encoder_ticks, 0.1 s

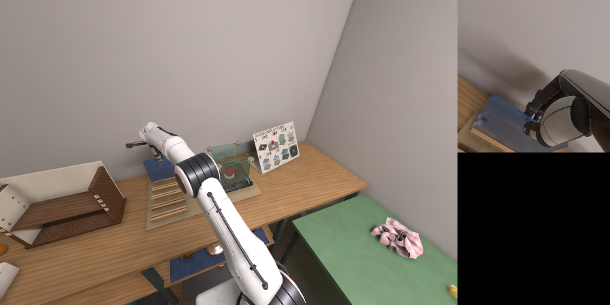R joints -20 49 52 -31 47 18, 873 264 204, 7 1 -100, 100 0 7, 0, tips 22 56 176, 34 76 178, 9 77 177, -14 57 90, -30 56 81. Torso joints 588. Base. Camera 25 127 791, 76 -28 -59, -35 -94 0
1822,2606,2645,1690,2587,2249,0,22,56,176,34,76,178,9,77,177,-14,57,90,-30,56,81,588,0,0,2048

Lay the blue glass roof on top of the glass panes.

1821,2603,2627,1687,2614,2231,0,25,83,166,30,61,172,8,66,172,-14,57,86,-29,57,78,588,0,0,2048
